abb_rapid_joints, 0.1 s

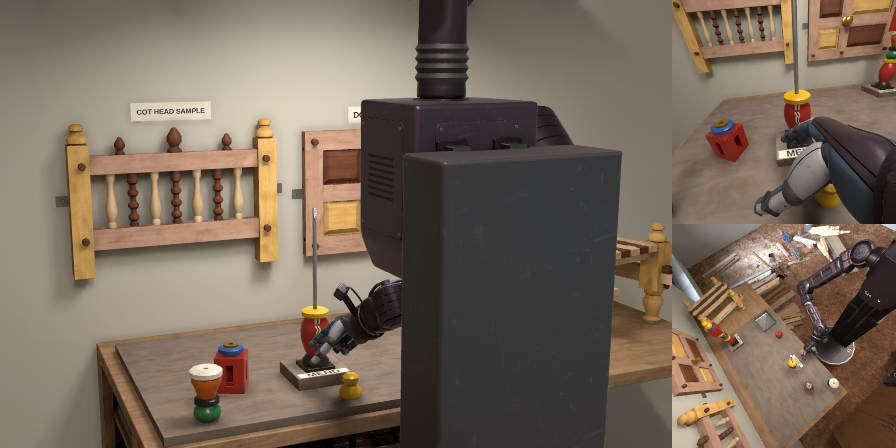R joints 42 37 -89 105 -13 -55 143, 481 -14 112, 31 64 -71, 90 -44 0, 73, tips 13 -3 104, 20 82 106, 5 82 106, -8 33 55, -18 32 50. Torso joints 859. Base. Camera -898 576 631, 89 -41 -19, -42 -91 0
MoveAbsJ [42.5,36.6,-88.7,105.5,-12.8,-55.0,142.8], vmax, fine, tool0;
g_MoveTo 72.8;
Set_thumb [13.0,-3.4,104.4];
Set_index [20.3,82.1,105.8];
Set_middle [5.1,82.0,105.5];
Set_ring [-8.1,33.3,55.2];
Set_little [-18.1,32.4,49.7];
Set_torso [859.3];
Set_base [0.0,0.0,0.0];

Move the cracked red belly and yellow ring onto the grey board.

MoveAbsJ [45.6,44.7,-88.5,106.4,-9.5,-46.9,142.1], vmax, fine, tool0;
g_MoveTo 72.7;
Set_thumb [13.1,-3.3,104.5];
Set_index [20.2,82.1,105.8];
Set_middle [5.1,82.1,105.5];
Set_ring [-8.2,33.4,54.7];
Set_little [-18.0,32.5,49.7];
Set_torso [860.3];
